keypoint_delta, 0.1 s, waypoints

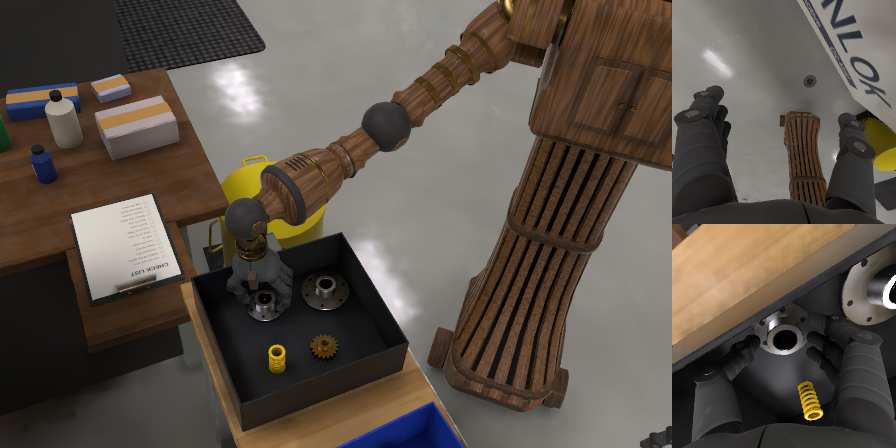R -89 1084 800, 11 99 0, 99 -11 -1, 55, tips 0 -38 145, 23 35 147, 0 35 147, -23 35 147. L 635 988 433, 0 100 0, -94 0 35, 126, tips 0 76 145, 23 -74 147, 0 -74 147, -23 -74 147. Camera 1125, 4 73 68, 100 -5 0

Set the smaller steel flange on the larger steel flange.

R500506500512498500488501500t500507500i500493500m500493500r500493500 L500500500
